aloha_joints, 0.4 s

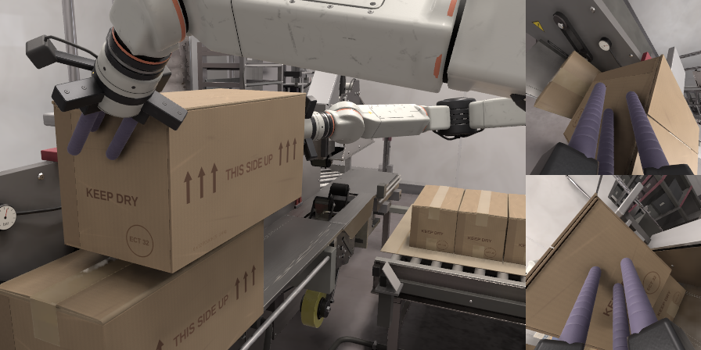R joints 78 36 98 96 47 4 33, 748 95 366, 54 84 -2, 84 -54 -3, 37. L joints 132 73 57 74 -44 -64 -117, 747 568 415, 70 -26 -66, 49 -50 71, 38. Torso joints 779. Camera 280 1019 513, 43 -87 -23, -90 -44 0
[2.299, 1.266, 0.989, 1.289, -0.762, -1.118, -2.035, 0.33, 1.353, 0.626, 1.717, 1.677, 0.813, 0.073, 0.572, 0.32, 0.779]

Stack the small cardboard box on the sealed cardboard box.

[2.243, 1.217, 0.990, 1.111, -0.678, -1.121, -2.156, 0.35, 1.431, 0.399, 1.616, 1.447, 0.862, -0.030, 0.605, 0.35, 0.780]
